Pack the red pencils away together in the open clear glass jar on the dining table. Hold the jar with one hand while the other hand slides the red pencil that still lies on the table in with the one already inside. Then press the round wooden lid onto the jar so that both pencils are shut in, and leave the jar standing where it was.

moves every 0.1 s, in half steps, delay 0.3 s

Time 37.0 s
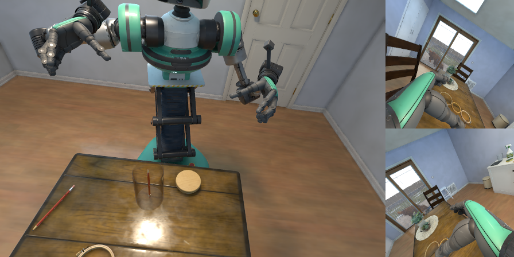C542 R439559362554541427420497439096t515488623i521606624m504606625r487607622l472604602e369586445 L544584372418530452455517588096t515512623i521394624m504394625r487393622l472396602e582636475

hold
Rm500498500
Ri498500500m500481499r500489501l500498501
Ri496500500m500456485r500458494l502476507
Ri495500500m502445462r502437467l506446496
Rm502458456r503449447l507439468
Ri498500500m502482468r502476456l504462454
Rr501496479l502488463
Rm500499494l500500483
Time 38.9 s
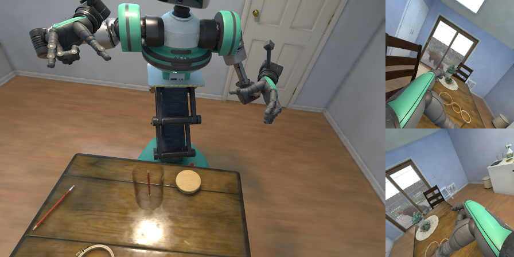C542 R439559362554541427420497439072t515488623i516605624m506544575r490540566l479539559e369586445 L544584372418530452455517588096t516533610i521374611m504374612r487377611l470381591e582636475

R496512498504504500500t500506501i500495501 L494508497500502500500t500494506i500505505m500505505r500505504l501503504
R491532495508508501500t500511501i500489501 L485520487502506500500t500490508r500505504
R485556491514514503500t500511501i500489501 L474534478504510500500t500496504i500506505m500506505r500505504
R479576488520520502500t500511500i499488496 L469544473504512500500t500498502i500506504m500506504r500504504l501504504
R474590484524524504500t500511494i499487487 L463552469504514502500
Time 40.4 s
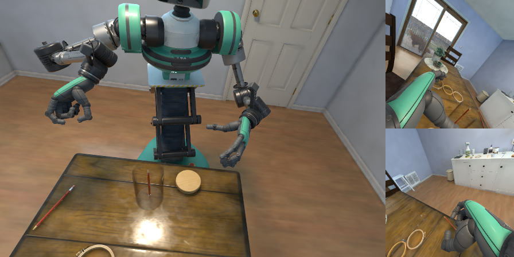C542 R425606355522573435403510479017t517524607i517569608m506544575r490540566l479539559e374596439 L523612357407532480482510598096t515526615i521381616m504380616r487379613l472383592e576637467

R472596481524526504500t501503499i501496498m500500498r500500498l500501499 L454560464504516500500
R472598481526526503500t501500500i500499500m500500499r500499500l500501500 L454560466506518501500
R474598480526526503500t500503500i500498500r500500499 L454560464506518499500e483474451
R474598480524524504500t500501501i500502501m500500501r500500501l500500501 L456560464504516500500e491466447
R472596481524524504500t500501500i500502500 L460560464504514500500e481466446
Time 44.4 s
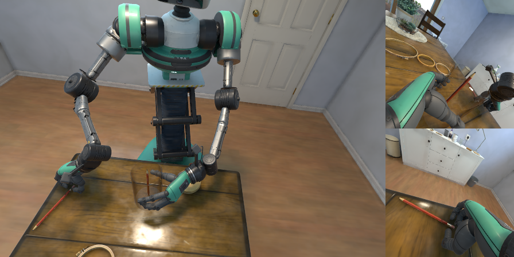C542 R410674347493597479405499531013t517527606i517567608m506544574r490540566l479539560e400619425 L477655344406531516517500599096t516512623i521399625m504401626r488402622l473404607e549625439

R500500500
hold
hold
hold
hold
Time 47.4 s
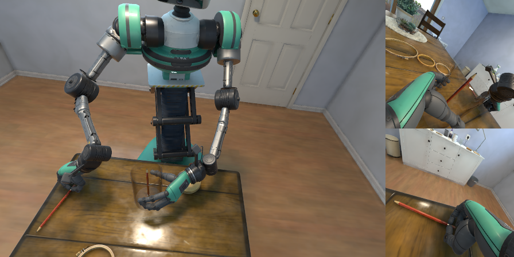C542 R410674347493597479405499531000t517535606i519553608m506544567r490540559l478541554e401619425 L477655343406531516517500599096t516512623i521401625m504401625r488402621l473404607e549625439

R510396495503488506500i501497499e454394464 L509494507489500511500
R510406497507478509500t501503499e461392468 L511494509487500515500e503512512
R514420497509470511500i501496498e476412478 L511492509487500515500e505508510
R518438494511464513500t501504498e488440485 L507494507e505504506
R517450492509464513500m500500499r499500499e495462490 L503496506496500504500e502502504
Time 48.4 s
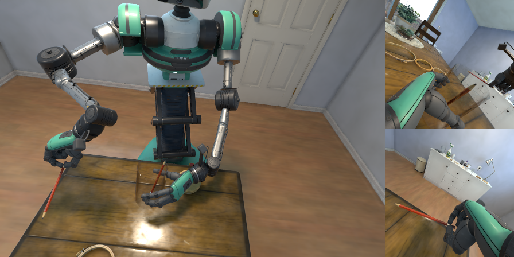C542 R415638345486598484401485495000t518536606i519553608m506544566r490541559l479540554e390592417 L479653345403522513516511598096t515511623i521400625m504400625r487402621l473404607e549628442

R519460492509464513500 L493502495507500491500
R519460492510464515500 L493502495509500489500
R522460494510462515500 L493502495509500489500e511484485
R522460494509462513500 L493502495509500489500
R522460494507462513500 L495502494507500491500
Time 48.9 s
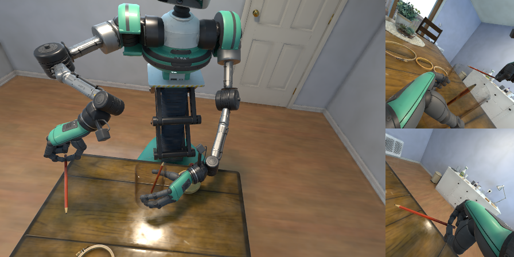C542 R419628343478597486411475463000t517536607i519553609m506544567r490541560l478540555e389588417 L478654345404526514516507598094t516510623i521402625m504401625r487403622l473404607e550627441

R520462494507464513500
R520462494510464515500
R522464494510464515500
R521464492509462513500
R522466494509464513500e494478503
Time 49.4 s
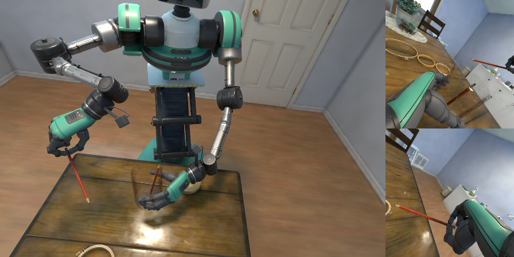C542 R424618341471595486431469435000t517536607i519553609m506544567r490541560l478540555e388584417 L477655343406532516517500599094t516510623i521402625m504401625r487403622l473404607e551624438

R523466494509464513500
R523468494510464515500
R523468492509462513500
R525472491507462513500
R525472491507462513500
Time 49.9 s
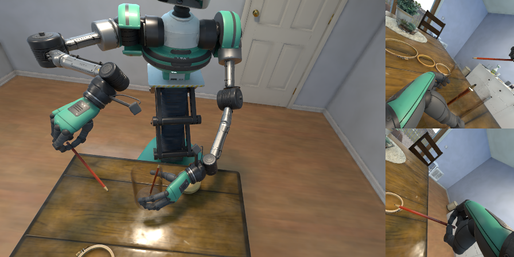C542 R430609339464592483459469414000t517536607i519553609m506544567r490541560l478540555e387580418 L477655343406532516517500599094t516510623i521402625m504401625r487403622l473404607e551624438

R527474491509462513500
R527476491509464513500
R529480489509464513500
R531482489510464515500
R533486489510462515500
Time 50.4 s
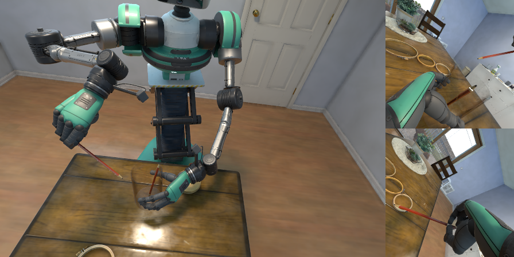C542 R436602337459589478493473404000t517536607i519553609m506544567r490541560l478540555e386577418 L477655343406532516517500599094t516510623i521402625m504401625r487403622l473404607e551624438

R535490489507462513500e506488495
R537496488509462513500
R541500486509464513500
R543506484509464513500
R543506484507464513500
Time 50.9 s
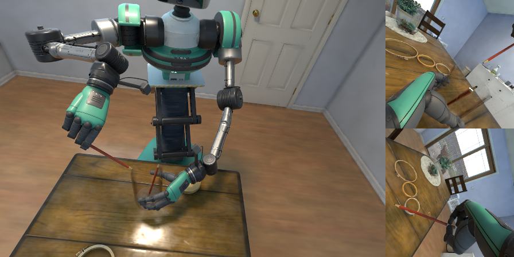C542 R444599333456585471527482405000t517536607i519553609m506544567r490541560l478540555e387575417 L477655343406532516517500599094t516510623i521402625m504401625r487403622l473404607e551624438

R541504486507462513500
R539504486507466513500t502503499i501497498
R531502489507472509500
R523504492505480506500t502504498i501496497r500500499l500500499
R512500497502490502500t501504498m500500499 Lt499492502r500502500
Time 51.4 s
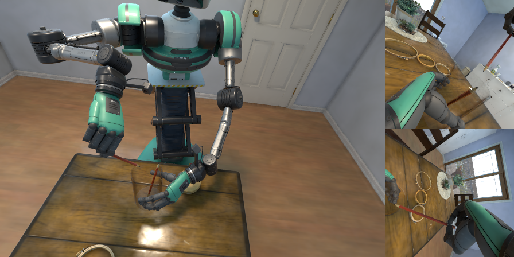C542 R454600329456582464557495418000t517536607i519553609m506544567r490541560l478540555e391574414 L477655343406532516517500599094t516510623i521402625m504401625r487403622l473404607e551624438

hold
R498498500500500500500i500496498
Ri500497498l501500500
R500500500m500500501r500500501
Rl501500501
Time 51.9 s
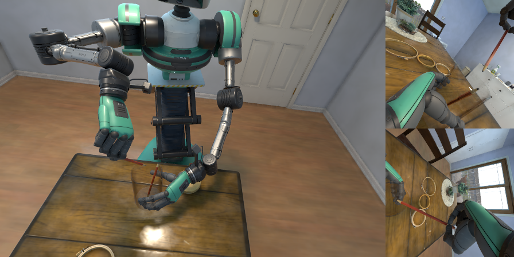C542 R458601328457582462566499425000t518536607i519553608m506544566r490541559l478540554e394574412 L477655343406532516517500599094t516511623i521402625m504401625r487403622l473404607e551624438

hold
L500498502
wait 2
R502502502
R515516505498500504500
R529534507499498508500
R543550510495498511500
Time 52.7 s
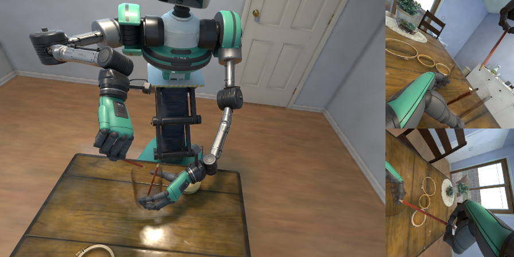C542 R458601328457582462566499425000t518536606i519553608m506544567r490541560l479540555e394574412 L477655343406532516517500599094t515511623i521402625m504401625r487403622l473404607e551624438

R548560513493498513500e528514481
R544568520489498515500e526516483
R538568522487500515500t500503499m500500501
R535570525485500515500 L500498502500500500500
R531570527485500515500
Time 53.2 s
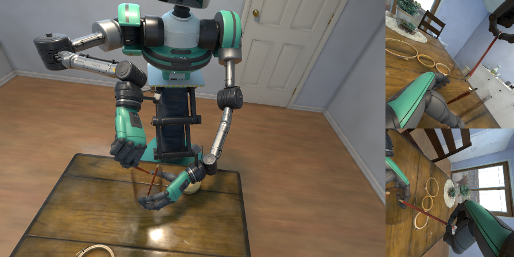C542 R465610329452578459567502425000t518536606i519553608m506544567r490541560l479540555e398577409 L477655344406532516517500599094t515511623i521402625m504401625r487403622l473404607e551624438

R527566528485500515500
R525560526485500514500
R518546522487500511500
R512530519491500509500
R508518515493500507500
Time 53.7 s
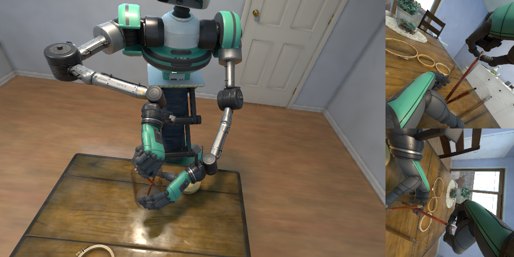C542 R473626335443565451566502425000t518536607i519553608m507544568r490541560l479540555e405584406 L477655344406531516517499599094t515511623i521402625m504401625r487403622l473404607e552624438

R507516513494500505500
R505510508
Ri501497499e506496497
Rt500501500i500499500
Rt500499500i500501500
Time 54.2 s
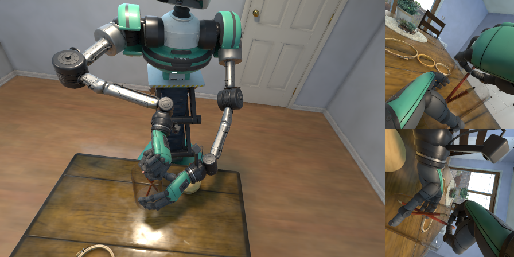C542 R476634339438557445566500425000t518536607i519553608m507544568r490541560l479540555e409588405 L477655344406532516517499599094t515511623i521402625m504401625r487403622l473404607e552624438

R500500502t500498500
Rt500498500i500502500
Rt500497500i499503500
Rt500496500i499507500m500500501r500500501l500500501
Rt500498499i499506499m500500502r500499503l500499502 Lt501492502i501506502r500503501
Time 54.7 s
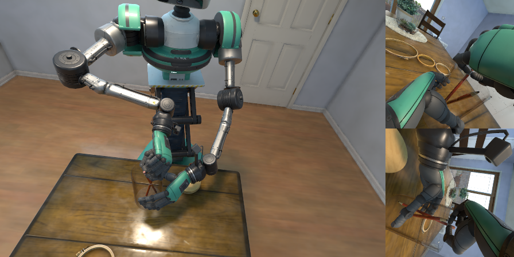C542 R477635339438556445566500425000t518535607i519554609m507544568r490541560l479540555e409588404 L477655344406531516517499599094t515511623i521402625m504401625r487403622l473404607e552624438

Rt500501500m500501503r500498503l500499503
Rm500501503r500499503
Rm500500502r500500502l500500502 Li500507501m499502500r500501500
Rm500500502r500500502l500500502
Rr500500502
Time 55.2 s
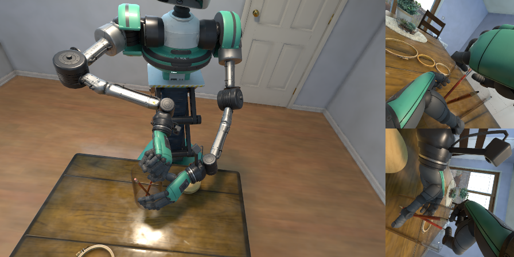C542 R477635339438556445566500425005t518532606i518561608m507544570r490540563l479539557e409588404 L477655344406531516517499599094t515511623i521401626m504402626r487403622l473404607e552624438

Rm500500502
hold
hold
R505484506 Lt501496501i500503501m500501500
R509464511t500497500i500503500 Lt499500500i500501500m500500501r500500501
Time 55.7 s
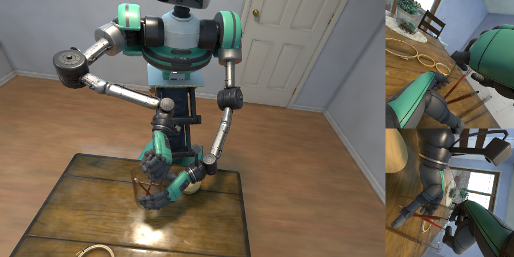C542 R477635339438556445566500425004t518533607i518561608m507544573r490540566l478539559e409588404 L477655344406531516517500599094t515511623i521402626m503402626r487403622l473404607e552624438

R503434510500496500500t499491501i499508500 Lt500501500i500499500m500499500r500499500l500499500
R489418507500490502500 L504498500t500501500i500498500m500498500r500498500l500498499
R466428505500478502500 L524492496t501501500m500497500r500497500
R446456507502466502500t500498499e406466549 L547482491t501501500i500498500m500497500r500497500l500496498
R437478508504460502500 L567474489t500506497i500493497m500491498r500490498l499489494
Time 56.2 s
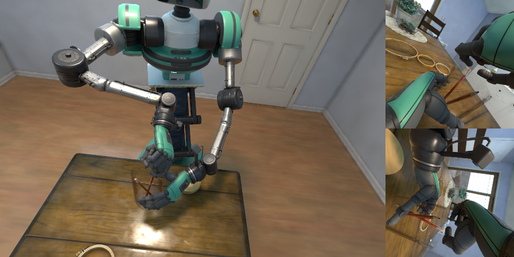C542 R478629341439556445567501426009t518530607i518564608m507544574r490540566l478539559e409586404 L477655344406531516517500599096t515513623i521401625m503401626r487402622l473404607e552624438

R437484508504458502500t500500499 L573474491500500498500t500510494i500487493m501486494r500487495l499485491
R438486508506458501500 L574478497499498488500t500508495i500488494m501487494l499487492
R436486506506458501500 L565484506498498476500t500504497i500492495r500491495l500493495
R436486506504458502500 L546492518497498466500i500497498l500496497
R434488506504458502500 L528498523496498462500t501500500
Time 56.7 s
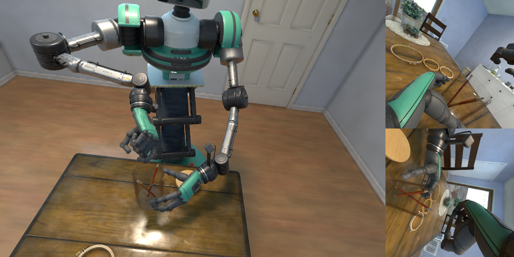C542 R466618342455557431585503447017t517524607i517569608m507544574r490540566l478539559e388579416 L488651342407532516516500599096t515519620i521392623m503392624r487392620l472395602e558623438

R436488506504458502500 L519502526494496460500t500499500e565472510
R436486504504458502500 L516504525494496460500
R438488504504460502500 L516504525496498460500t499500500
R440488504504462502500 L514504525496498458500
R452490503504468502500 L515504527496496458500
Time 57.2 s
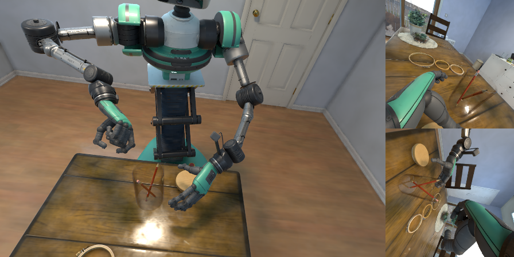C542 R452614343481559422598506481017t517525606i517569608m507544574r490540566l478539559e372576437 L499650345418557512513498599096t516522617i521385618m504384620r487383615l472387596e575619442

R466490501502474500500 L515504527496496458500
R484494502 L516506525496496460500
L516506525496498460500
L514506525496498460500
L512506525496498460500
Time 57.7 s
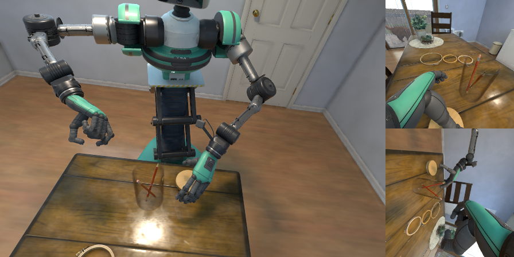C542 R439612344504561421599507510017t517525606i517569608m507544574r490540566l478539559e368575447 L504653352443582507510499600096t515522617i521385618m504384620r487383615l472386596e584612442

L510506519497498468500
L507504513498498476500
L505502508
hold
hold
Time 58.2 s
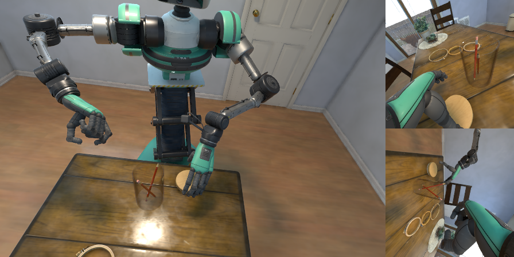C542 R439611344505561421599507512017t517524606i517569608m507544574r490540566l478539559e368575448 L509655357472596502507500600096t515522617i521385618m504384620r487383615l472386596e586609441

L500500500500500500500
R500500500500498500500
hold
hold
hold
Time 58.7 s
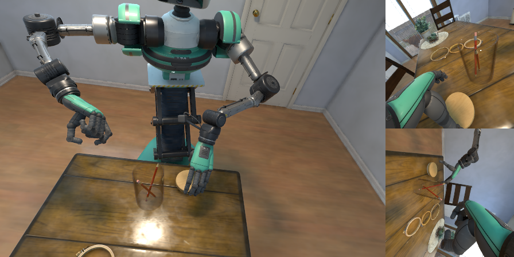C542 R439611344505561421599507512017t517524606i517569608m507544574r490540566l478539559e368575448 L510655358477597501506500600096t515522617i521385618m504384620r487383615l472386596e585608441

L499518510t500499501i500499500m500501500r500502501l500501501
L500536518t500495502i500501500m500502500
L502550518t500499501i500499500m500501500
L503548512t500496502i500502501m500501501
L501546506t500493502i500503501m500502501e499512506
L500538502t500490503i500505502
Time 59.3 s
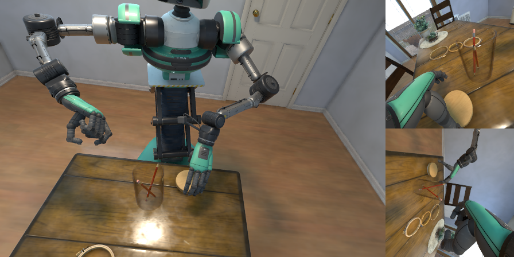C542 R439612344506561421599507513017t517524606i517569608m507544574r490540566l478539559e368575447 L510659360477597502506500600096t515521618i521384618m504385620r487384616l472387596e586610442

L500522500t500503498i500500501m500499500
Li500498500
hold
Lt500501500i500503502m500502502r500501501l500502502
Lt500494504i500509505m500508505r500507505l500507505
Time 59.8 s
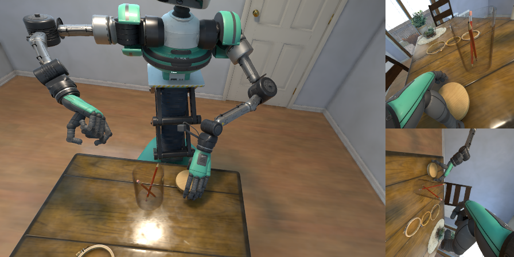C542 R439612344506561421599507513017t517524606i517569608m507544574r490540566l478539559e368575447 L510669361477597502507500600096t515513621i521388620m504386620r487385616l472387596e585613444

Lt500490506i500513506m500512505r500511505l500510507
Lt500490505i500515504m500513503r500512504l500510506
Lt500489503i500512502m500512501r500512501l500509505
Lt500488501i500510500m500512500r500512500l500507503
Lt500498501i501500500m500501500r500507500l500504502
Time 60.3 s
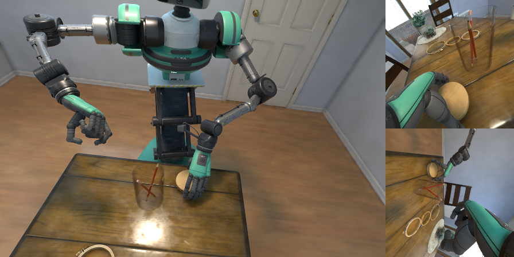C542 R439612344506561421599507513017t517524606i517569608m507544574r490540566l478539559e368575447 L510669361477597501506500600096t515515622i521393624m504392625r487391620l472394601e585613444

Lt501486503i500506501m500501500l500503501
Lt501472504i500512502m500504500l500501501
Lt501462502i499519502m500509500
Lt501465502i499520502r500505500
Lt501466501i499522502m500512500l500501501
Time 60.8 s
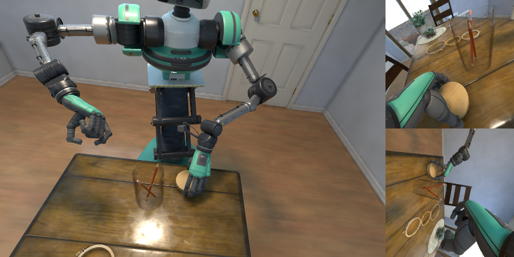C542 R439612344506561421599507513017t517524606i517569608m507544574r490540566l478539559e368575447 L510669361477597501506500600093t515509624i521402625m504401625r487406622l472404606e585613444

Lr501506501
Lt500466501r501506501
hold
hold
L500476500
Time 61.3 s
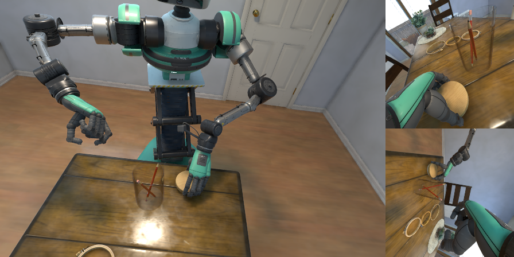C542 R439612344506561421599507513017t517524606i517569608m507544574r490540566l478539559e368575447 L510669361477597502506500600089t516505625i521401625m504400625r487406622l472405607e585613444

L500450500500502500500
L500416500500506500500
L500396500500510498500t499467501r501505500
L498380498500512498500e516448480
L496378498500514500500e510444477
L487380493502514500500
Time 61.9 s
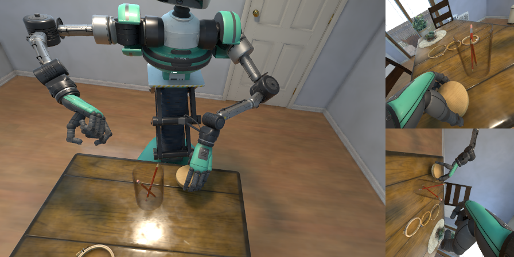C542 R439612344506561421599507513017t517524606i517569608m507544574r490540566l478539559e368575447 L510658361477597502509500600089t515505625i521401625m504400625r487406622l472405607e587611443

L477388488502516498500
L453408476502516498500
L432430464500514500500
L417462456500512500500
L413486452500510500500
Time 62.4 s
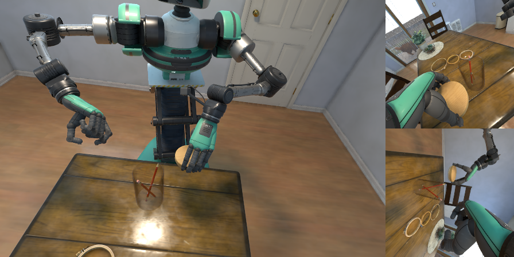C542 R439611344506561421599507513017t517524606i517569608m507544574r490540566l478539559e368575447 L507629360479598505521499598089t515505625i521402625m504401625r487406622l472405607e587598437

L411502452500508500500
L413506454498506500500t498467501e412482466
L426508461498504500500
L445508469498502500500
L470506483
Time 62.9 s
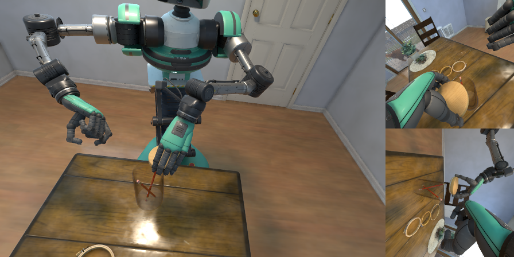C542 R439612344506562421599507513017t517524606i517569608m507544574r490540566l478539559e368575447 L486622349480598508530498595089t515505625i521402625m504401625r487406622l472405607e568593425

L489502493498500500500
hold
hold
hold
Lt501467501
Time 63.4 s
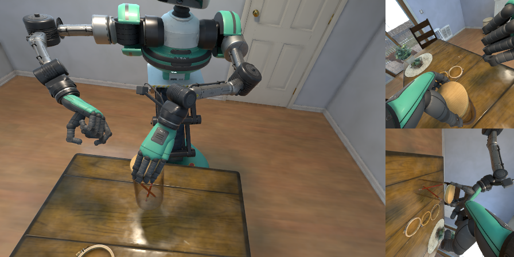C542 R439612344506561421599507513017t517524606i517569608m507544574r490540566l478539559e368575447 L477624343480598508532499595089t513505625i521402625m504401625r487406622l472405607e555590421

hold
L502500500
hold
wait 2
L500512502
L500524504
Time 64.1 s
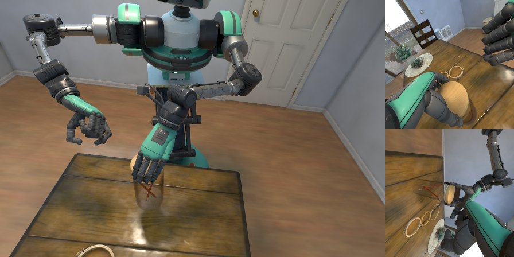C542 R439612344506561421599507513017t517524606i517569608m507544574r490540566l478539559e368575447 L477624343480598508532499595089t514505625i521402625m504401625r487406622l472405607e555590421

L505528510
L507520511t502467502
L507512509
L505508506498500502500
L500500500494500505500
L497496494491500507500
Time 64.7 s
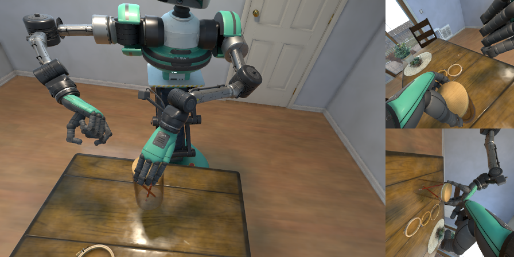C542 R439612344506561421599507513017t517524606i517569608m507544574r490540566l478539559e368575447 L478628345480598507532499595089t514505625i521402625m504401625r487406622l472405607e557593422

L495496492491500507500
L495502494490500505500
L498504500
L503504506
L507500507502500500500
